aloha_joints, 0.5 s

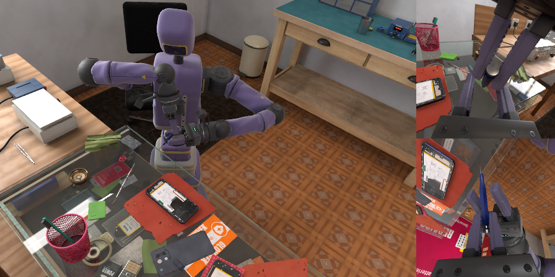R joints 133 29 -90 110 112 -82 -3, 331 -6 139, 26 19 -95, -96 10 -25, 10. L joints 80 58 -81 131 141 -3 118, 337 -23 103, 26 -97 0, -97 -26 0, 29. Torso joints 284. Camera 1036 -11 788, -71 11 -69, 7 99 9
[1.400, 1.012, -1.418, 2.290, 2.466, -0.051, 2.060, 0.43, 2.328, 0.508, -1.571, 1.928, 1.948, -1.429, -0.045, 0.14, 0.284]

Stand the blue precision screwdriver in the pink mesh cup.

[1.385, 1.013, -1.405, 2.286, 2.466, -0.058, 2.057, 0.52, 2.329, 0.580, -1.563, 1.930, 1.949, -1.456, -0.087, 0.00, 0.284]
